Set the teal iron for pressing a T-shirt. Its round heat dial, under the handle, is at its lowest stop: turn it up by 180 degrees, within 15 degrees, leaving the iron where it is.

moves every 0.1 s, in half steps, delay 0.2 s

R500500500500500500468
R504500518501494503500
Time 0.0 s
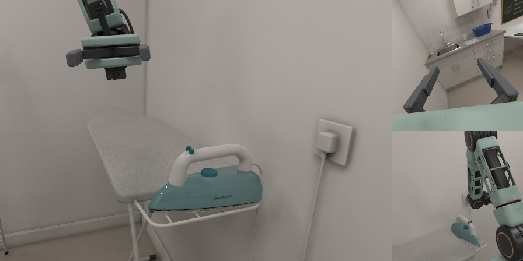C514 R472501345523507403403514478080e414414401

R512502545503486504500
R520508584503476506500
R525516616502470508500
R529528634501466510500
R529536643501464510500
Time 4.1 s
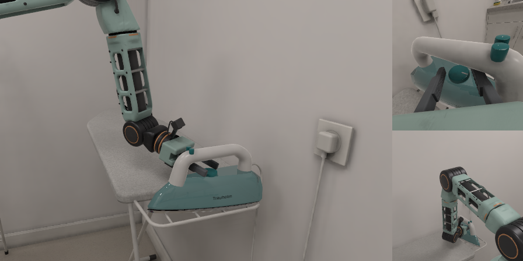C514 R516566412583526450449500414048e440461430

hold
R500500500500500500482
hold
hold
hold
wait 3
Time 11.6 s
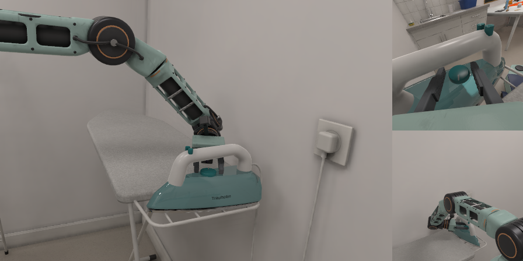C514 R512566410503526403400500497049e447492429

R508500502500446500500e483424507
R507498504500444500500
R507500504502444501500
R507500504502444501500
R506500506502446501500
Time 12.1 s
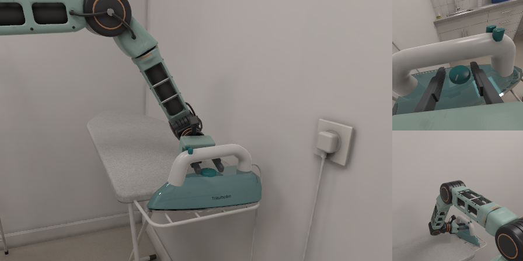C514 R514566410536525410407500463049e444476432

R506500506500446500500e482452504
R505500507500446500500e484454500
R506498506500444500500e486458497
R505500507500444500500e489464496
R502498505500454500500
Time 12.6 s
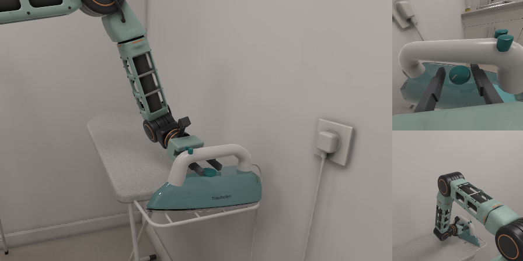C514 R515566411566525429427500432049e440466433

R500500504
hold
hold
R500500500
hold
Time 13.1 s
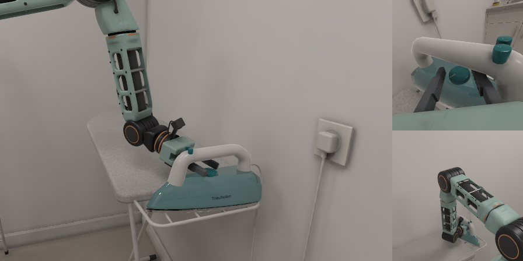C514 R516566412583525450448500414049e439461432

hold
R496500498
R496498498500502500481
hold
R498498499
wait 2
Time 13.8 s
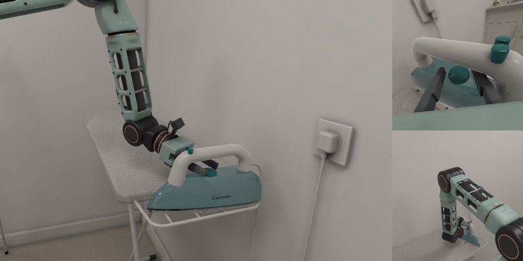C514 R515566412583525450448500415044e439461432

hold
R498500499500504500500
R496500498500516500500
R496500495500530500500
R494500494500542500500
R494500494500548500500
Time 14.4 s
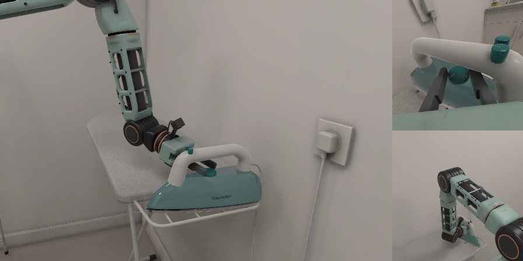C514 R515566412581525448446500416039e439461432

R494500494500548500500
R494500494500548500500
R491500495500548500500
R491500495500548500500
R491500495501550498500e520550488
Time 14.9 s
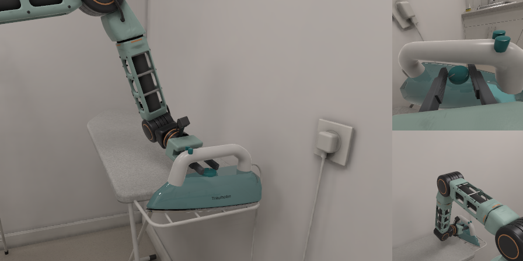C514 R514566411562525425423500436039e440467434

R491500495501550498500
R491500495501550498500
R490500497501548498500
R492500498501548498500
R492500498501548498500
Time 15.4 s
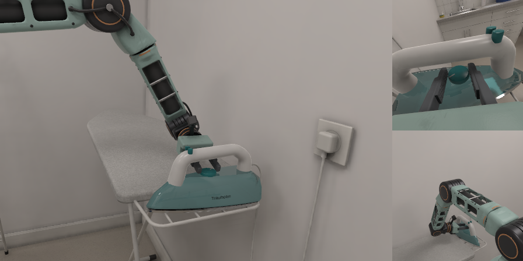C514 R513566410533525409406500466039e444477432

R492500498501550498500
R492500498501546498510
R494500499501532498500
hold
hold
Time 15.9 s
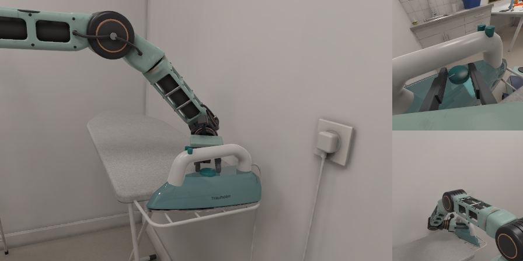C514 R511566410501526403400499498039e447492430

hold
hold
R501496498500500500500
hold
hold
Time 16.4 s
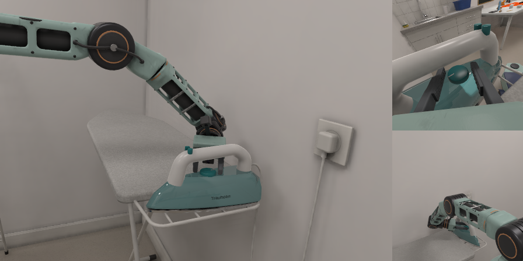C514 R511566410494526404400500506049e447496430

hold
R501498503
R500496516500492500500
R501490535500482500500
R499482561500474500500
R495472579500470500531
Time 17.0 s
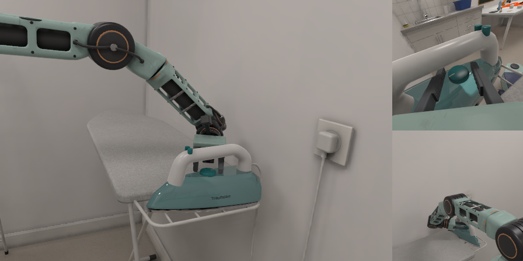C514 R511566411496526404400500504049e447496430

R487458591500470500500e469442545
R481442594500470500500e465428543
R472422589500470500500e461406538
R468414580500470500500e459398533
R474430556500478500500
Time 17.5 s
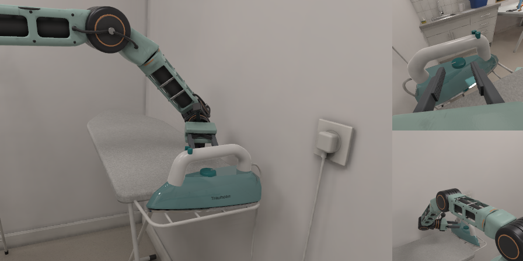C514 R509559426515526405401500485057e442487438

hold
hold
hold
hold
hold
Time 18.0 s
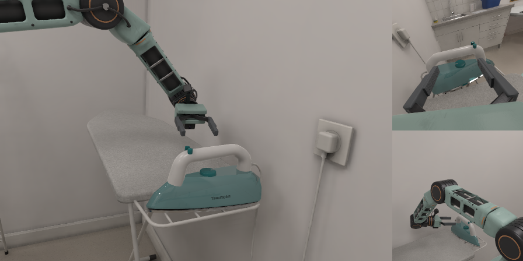C514 R506549435526526407404500473080e437473442

hold
hold
hold
hold
hold
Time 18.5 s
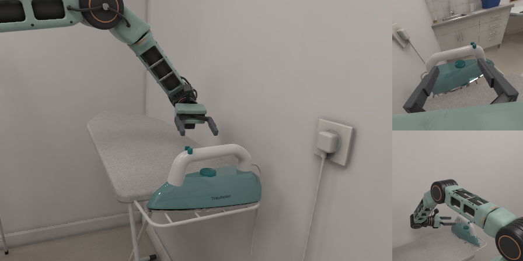C514 R506548435526526407404500473080e437473442

hold
hold
hold
hold
hold
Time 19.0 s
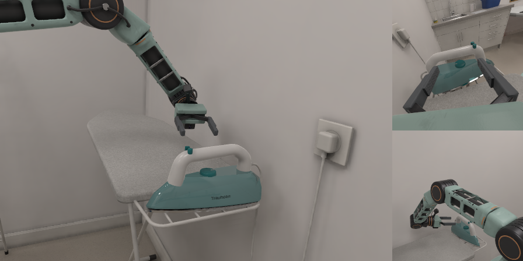C514 R506548435526526407404500473080e437473442

done
